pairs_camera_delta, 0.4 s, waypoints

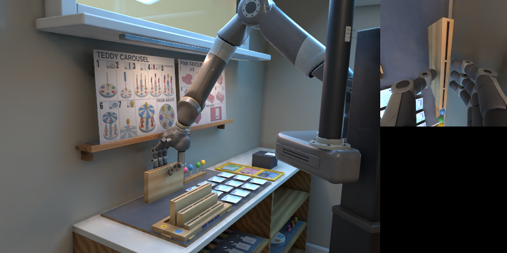R -96 160 1290, -36 86 37, -74 -50 45, 32, tips 0 -29 176, 30 27 178, 0 27 178, -30 27 179. Base. Camera 478, 3 -99 -14

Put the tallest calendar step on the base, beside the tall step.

position x=+0 y=+3 z=+1 rotation rx=-0.9 ry=+0.3 rz=-1.2 grip=-15 thumb thumb_x=+0 thumb_y=+11 thumb_z=-3 index index_x=+0 index_y=-7 index_z=-1 middle middle_x=+0 middle_y=-7 middle_z=-1 ring ring_x=+0 ring_y=-9 ring_z=-2 | base forward=+0 left=+0 turn_left=+0.0
